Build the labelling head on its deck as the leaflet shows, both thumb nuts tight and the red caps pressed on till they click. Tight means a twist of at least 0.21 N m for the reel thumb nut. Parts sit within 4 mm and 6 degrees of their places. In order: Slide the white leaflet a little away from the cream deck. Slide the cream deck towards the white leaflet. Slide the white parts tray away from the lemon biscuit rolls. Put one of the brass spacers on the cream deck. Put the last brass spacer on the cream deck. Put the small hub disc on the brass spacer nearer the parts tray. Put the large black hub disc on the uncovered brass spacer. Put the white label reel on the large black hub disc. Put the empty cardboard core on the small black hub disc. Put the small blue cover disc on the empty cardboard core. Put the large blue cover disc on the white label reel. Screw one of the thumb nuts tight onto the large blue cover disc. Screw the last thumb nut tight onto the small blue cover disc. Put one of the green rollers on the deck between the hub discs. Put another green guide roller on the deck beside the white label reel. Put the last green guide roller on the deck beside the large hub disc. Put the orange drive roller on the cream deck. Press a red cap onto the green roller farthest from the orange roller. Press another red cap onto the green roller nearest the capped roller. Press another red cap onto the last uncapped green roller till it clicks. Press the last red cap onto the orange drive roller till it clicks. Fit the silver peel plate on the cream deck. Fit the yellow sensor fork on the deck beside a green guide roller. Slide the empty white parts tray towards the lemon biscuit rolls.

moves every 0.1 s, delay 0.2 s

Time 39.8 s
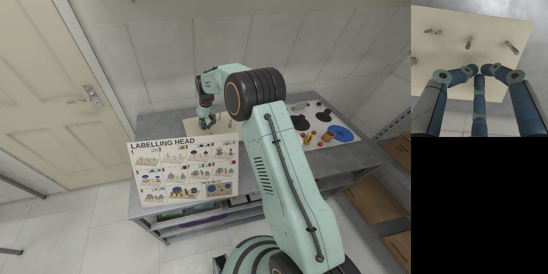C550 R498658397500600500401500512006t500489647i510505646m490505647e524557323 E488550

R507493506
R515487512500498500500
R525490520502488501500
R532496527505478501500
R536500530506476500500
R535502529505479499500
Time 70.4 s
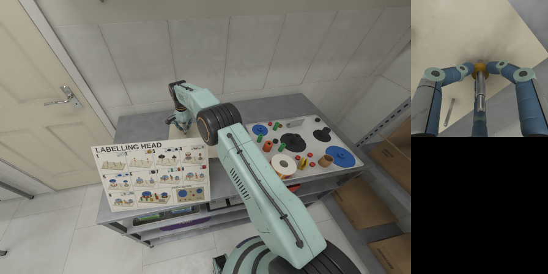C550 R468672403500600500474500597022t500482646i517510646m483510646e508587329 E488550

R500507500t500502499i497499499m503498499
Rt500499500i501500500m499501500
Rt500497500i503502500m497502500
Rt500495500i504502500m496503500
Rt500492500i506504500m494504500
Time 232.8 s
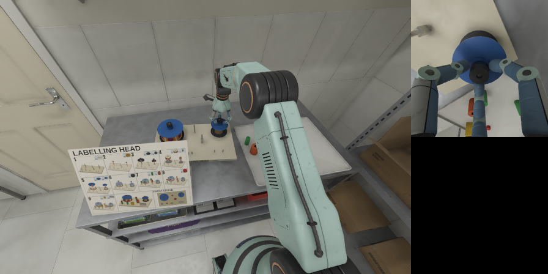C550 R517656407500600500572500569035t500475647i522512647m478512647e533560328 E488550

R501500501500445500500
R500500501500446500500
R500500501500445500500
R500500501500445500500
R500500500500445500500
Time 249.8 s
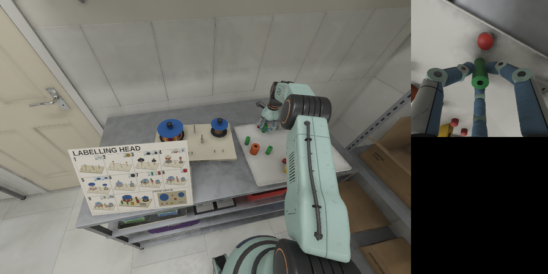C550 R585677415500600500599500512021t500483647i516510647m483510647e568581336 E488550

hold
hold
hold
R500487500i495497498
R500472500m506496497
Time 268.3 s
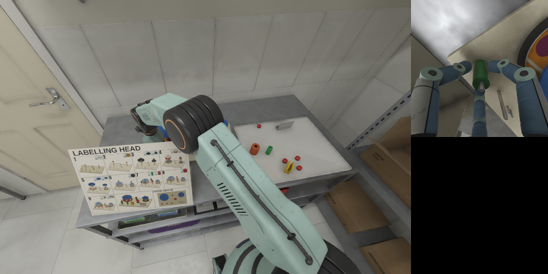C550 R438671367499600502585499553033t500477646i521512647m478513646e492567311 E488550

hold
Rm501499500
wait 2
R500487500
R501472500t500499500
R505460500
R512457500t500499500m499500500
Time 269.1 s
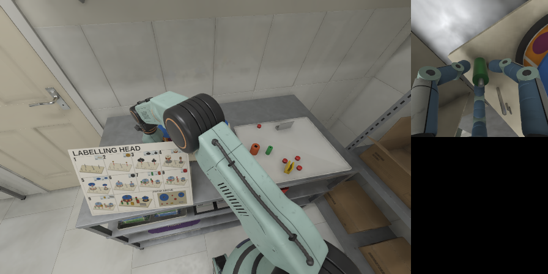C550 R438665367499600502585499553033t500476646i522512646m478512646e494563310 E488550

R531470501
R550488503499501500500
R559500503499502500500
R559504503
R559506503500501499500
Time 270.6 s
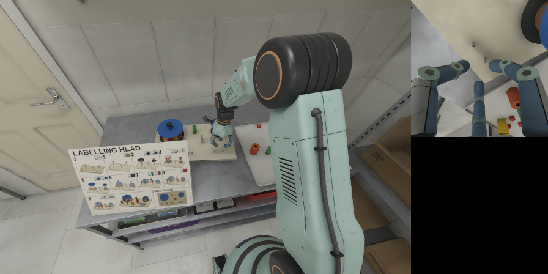C550 R523660372499600501588500548034t500475647i522512646m478512647e537536310 E488550

R559506503500502499500
R559506502
R559506502500501499500
R556506502500501499500
R552505502
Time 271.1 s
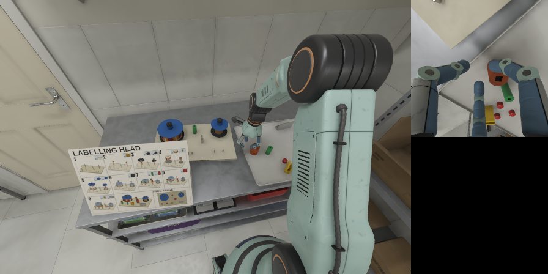C550 R556663373500600501589500545034t500475647i522512646m478512647e552538313 E488550

R544504502500501499500
R536504501
R529503502500501500500
R522502501
R512502501
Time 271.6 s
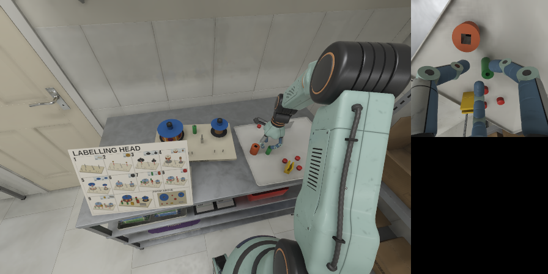C550 R578665375499600500590500544034t500475647i522512646m478512647e563541315 E488550

R503501500500500499500
hold
hold
R500508500
R501516500
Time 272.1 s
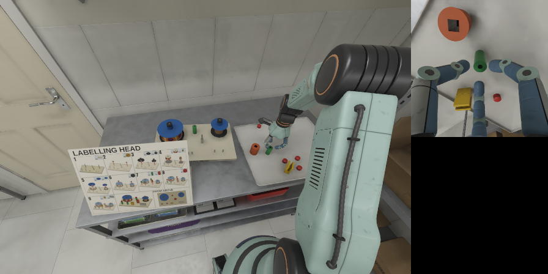C550 R581666375500600501590500544034t500475647i522512646m478512647e565542315 E488550

R501519500
R500519500
R500516500
R500512500
R500506500
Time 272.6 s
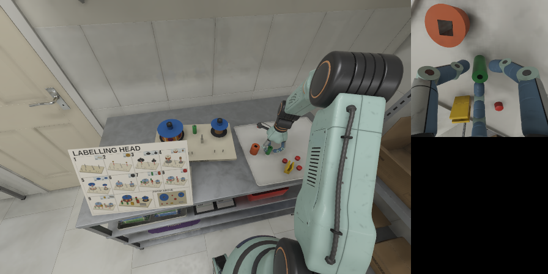C550 R582676375500600500590500544034t500475647i522512646m478512647e566547319 E488550

hold
hold
R500500500t500505500i496498500m504498500
hold
Rt500505500i496498500m504498500
Rt500505500i496498500m505498500
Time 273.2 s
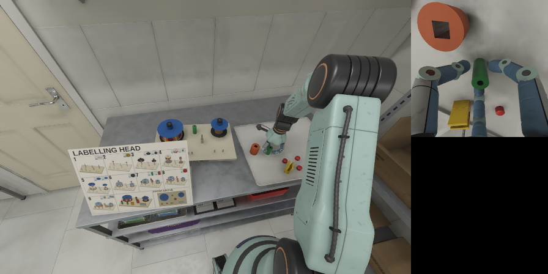C550 R582677375500600501590500544029t500478647i519511646m480511647e566548320 E488550

Rt500505500i496498500m504498500
Rt500505500i496498500m504498500
Rt500501499i499499499m502499499
Rt500504498i495497497m506497497
Rt500507497i491494495m510494495
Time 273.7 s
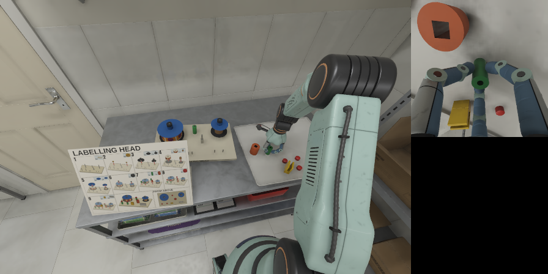C550 R582677375500600501590500544021t500483647i516509647m483509647e566548320 E488550

Rt500507497i490494495
hold
Ri491495496
hold
Rt500507497
hold
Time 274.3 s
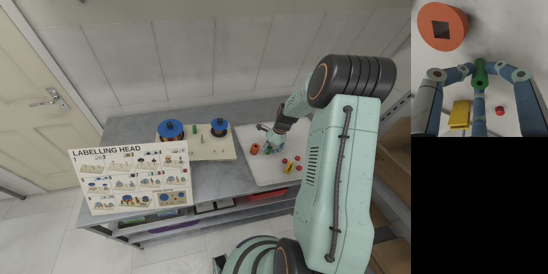C550 R582677375500600501590500544019t500483646i515509646m484509646e566548320 E488550

R500498500
R499487500
R497473500
R488462500
R477458499
R462466498499501500500
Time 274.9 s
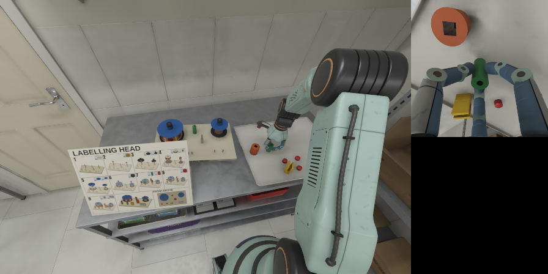C550 R579667375500600501590500544019t500484646i515509646m484509646e563542315 E488550

R448478498499502500500
R441489498
R439495498500501501500
R439498497500501501500
R439497498500502501500
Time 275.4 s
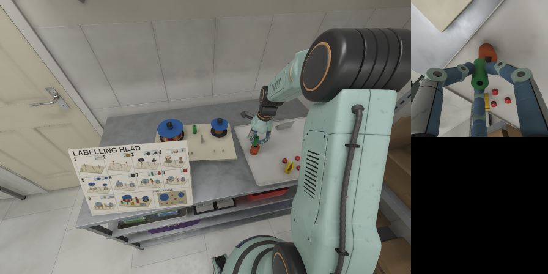C550 R552655373500600500591499542019t500484646i515509646m484509646e550534309 E488550

R440497498
R439497498500501500500
R438498498500501500500
R439498498500502501500
R439497498
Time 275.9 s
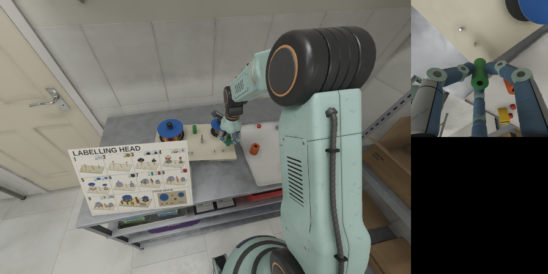C550 R519654372501600500592499539019t500483646i515509646m484509646e535535307 E488550

R439497497500501501500
R439497497500501501500
R439497498500501501500
R443498498500501501500
R447498498500501501500
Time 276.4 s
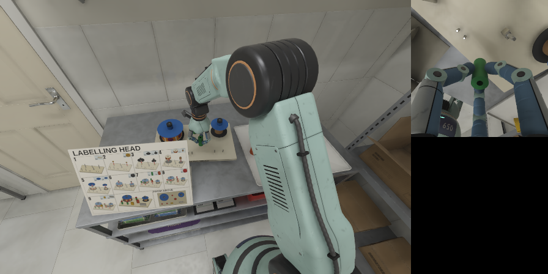C550 R485652370501600500593499537019t500484646i515509646m484509646e520540307 E488550

R454498498500501501500
R462498498500501500500
R471498499
R478499500500501501500
R488500499
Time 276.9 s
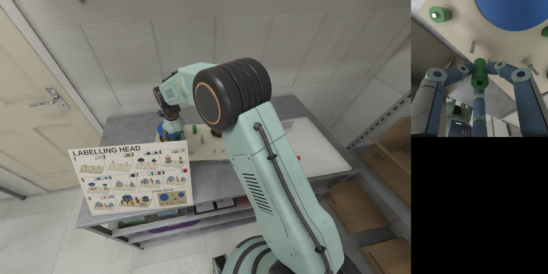C550 R462651368501600500594499535019t500483646i515509646m484509646e508547308 E488550

R497500500
hold
hold
hold
R500502500i492495496m510496495
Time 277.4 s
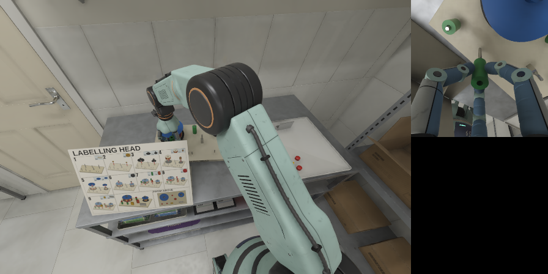C550 R458651368500600500594500535019t500483646i515509646m484509646e507548308 E488550

R500504500
R501505500
R501505500
R501505500
R500505500500500501500
R500505500m508495496
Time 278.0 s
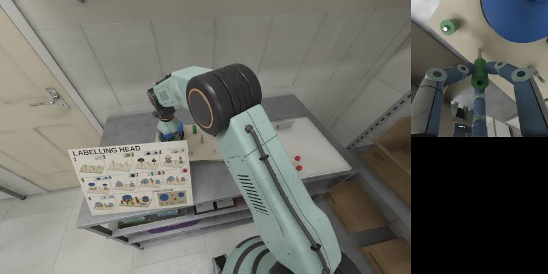C550 R459654368500600500594500535019t500484646i516508646m485509646e506549309 E488550

R500505500
R500505500
R500504500
R500503500
hold
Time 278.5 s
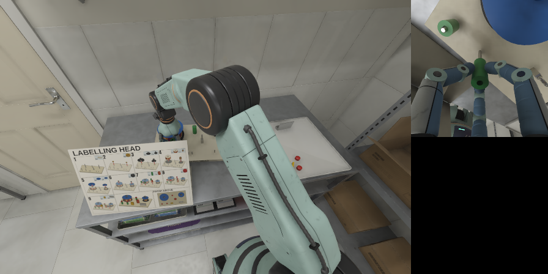C550 R459656368499600500594501535019t500483646i516508646m485509646e506550309 E488550

hold
hold
R500510500
R500521500
R500527501
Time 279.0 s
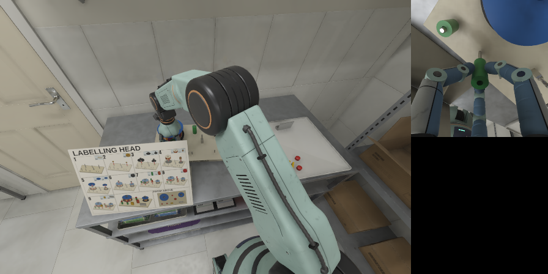C550 R459658368499600500594501535019t500483646i516508646m485509646e505551310 E488550

R499525501
R500521500
R500515500500500500500t500506497i494496497m507497497
R500509500t500502499i498499499m502499499
Rt500499500i501500500m499500500
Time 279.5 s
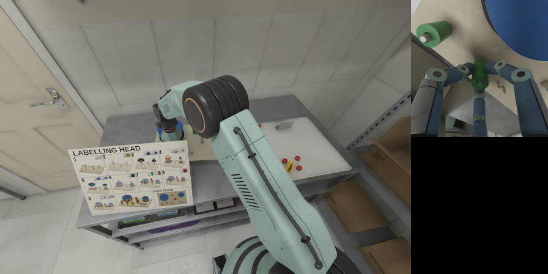C550 R459671368499600500594501535019t500484646i515509646m484509646e503557313 E488550

Rt500496500i503501500m497501500
Rt500495500i504502500m496502500
Rt500493500i505503500m495503500
Rt500495500i503502500m497502500
hold
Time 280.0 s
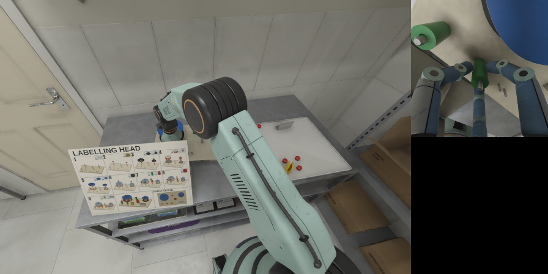C550 R459671368499600500594501535031t500477646i520511646m479512646e503557313 E488550

hold
hold
R500488500
R502475500t500494500i506504500m494503500
R512467500t500490500i509505500m491505500
R525468501i508505500
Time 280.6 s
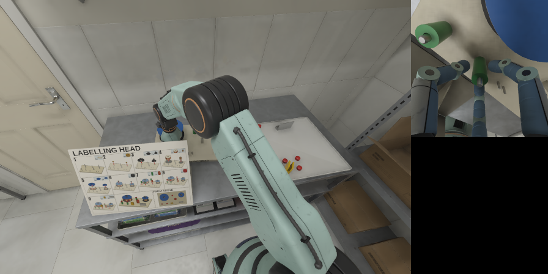C550 R459666368499600500594501535035t500474646i522512646m478513646e504554312 E488550

R540481503
R552497504t500499500
R557505504
R558505504
R558505504
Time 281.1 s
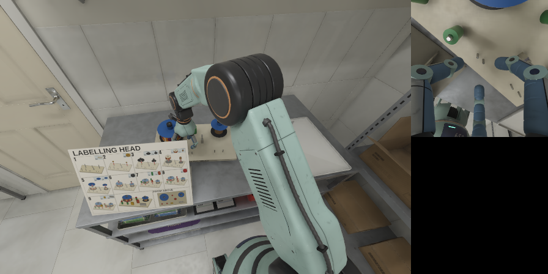C550 R484659370499600500594501535053t500465646i530517646m470517646e517543310 E488550

R558505503500500499500
R558506503
R558505504
R558505504
R558505503
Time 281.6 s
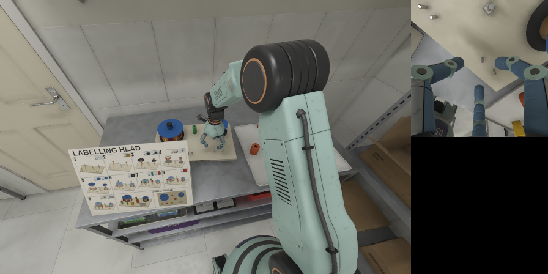C550 R513661373499600500594501535053t500466646i530517646m470517646e532539312 E488550

R558505504
R556505504
R553505504
R549505503
R542504502
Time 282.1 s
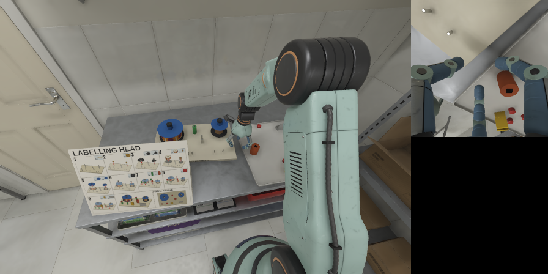C550 R544664375499600500594501535053t500466646i530517646m470517646e547539314 E488550

R535503502
R527502502
R520502502
R511501501
R503500500
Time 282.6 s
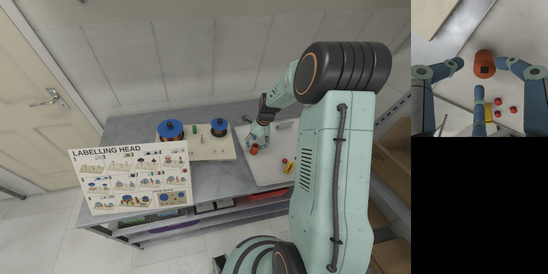C550 R563666377499600500594501535053t500466646i530517646m470517646e555541316 E488550

hold
R500500500
R500502500
R500508500
R500515500
R500518500
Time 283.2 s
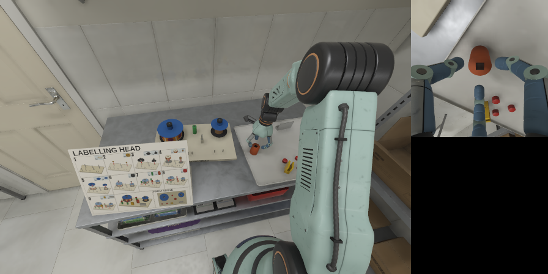C550 R563667377500600500594500535053t500466646i530517646m470517646e556542316 E488550

R500518500
R500515500
R500511500
R500506500
R500502500
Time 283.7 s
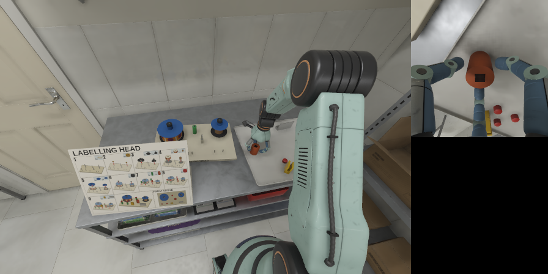C550 R563675376500600500594500535053t500466646i530517646m470517646e556547320 E488550

hold
R500500500t500505500i496498500m504498500
hold
Rt500505500i496498500m504498500
Rt500505500i496498500m504498500
Rt500505500i496498500m504498500
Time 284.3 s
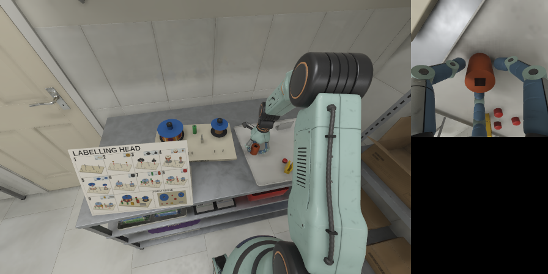C550 R563676376500600500594500535045t500470646i526515646m473515646e556547321 E488550

Rt500505500i496498500m504498500
Rt500499500i496497500m500501500
Rt500503498i496497498m505497498
Rt500508497i491494496m510494496
Ri491495496
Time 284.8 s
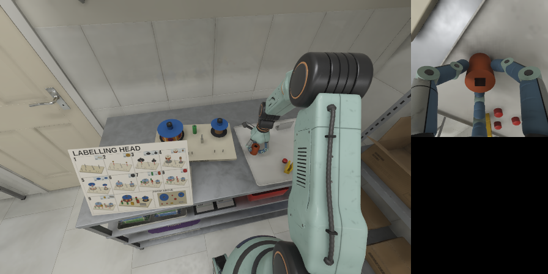C550 R563676377500600500594500535039t500473646i523514647m475514647e556547321 E488550

hold
hold
R494490501500501499500
R486480503500503499500
R472478505500509500500
R459482507500515500500
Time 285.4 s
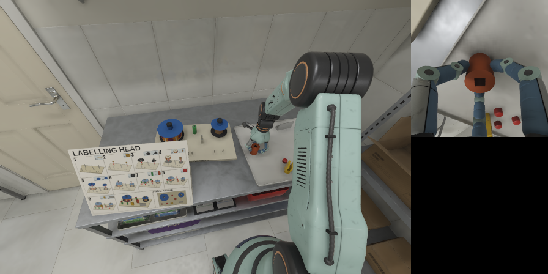C550 R560672377500600500594500533037t500475646i523513646m476514646e554545319 E488550

R450484509500518500500t500509497i489494496m511493496
R446484510500518500500i488493495m513492495
R445483510500518501500t500510496i487493494m513492494
R445484510500519501500
R446484510500519500500
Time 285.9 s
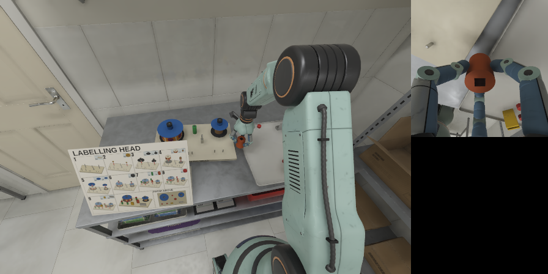C550 R537664381501600500600499505036t500475646i523513646m476513646e541542317 E488550

R445484510500518500500
R449485509500517501500
R455487508500516501500
R461489507501513500500
R467490506501511500500
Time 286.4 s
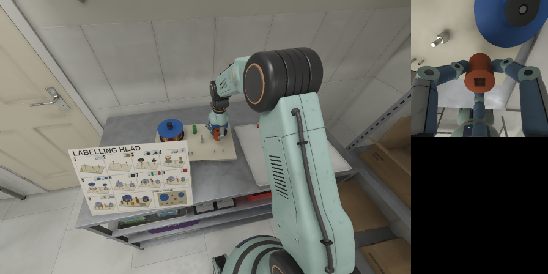C550 R508655386501600500596499471036t500475646i522513646m476513646e528545316 E488550

R474492505500509501500
R481494504500507501500
R490497502
hold
R500500500
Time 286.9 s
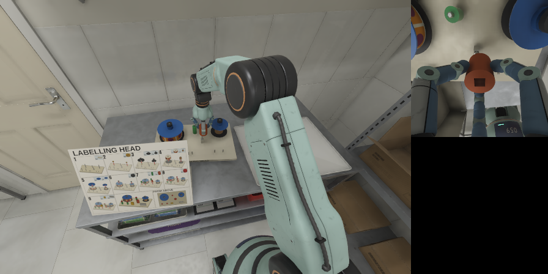C550 R493651388500600500589500455036t500475646i522513646m476513646e523548317 E488550

hold
hold
R500502500
R500504500500500501500
R500505501
R500505501
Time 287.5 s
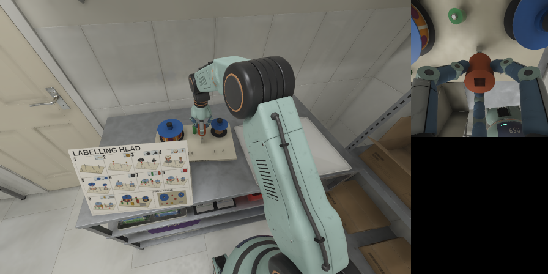C550 R493652388500600500589500455036t500475646i522513646m476513646e523549317 E488550

R500505500500501500500
R500505500
R500505500
R500505500
R500505500
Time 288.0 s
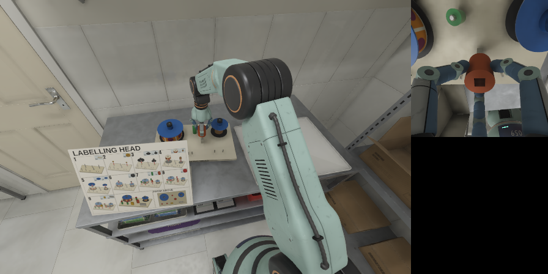C550 R493655389499600500589501454036t500475646i522513646m476513646e522550318 E488550

R500505500
R500505500
R500505500
R500505500
R500505500
